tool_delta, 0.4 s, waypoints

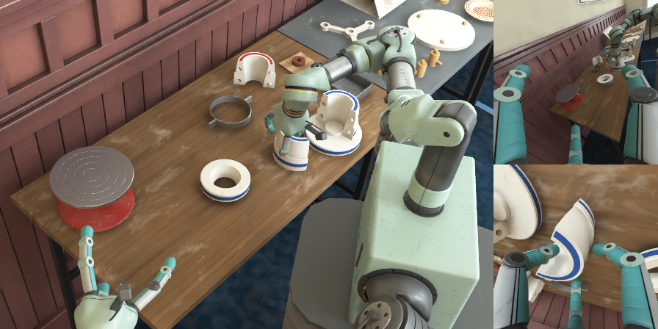R 168 1150 1209, -5 95 30, -91 8 -41, 59, tips 0 -37 146, 33 19 147, -33 19 147. L -156 884 613, 7 7 100, 99 -10 -6, 142, tips 0 82 147, 71 -41 147, -71 -41 147. Base. Camera 1231, 4 72 69, 100 -6 0

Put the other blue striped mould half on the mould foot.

R500500500500500500488t500507500i494496500m506496500 L500500500500500500500 B500500500
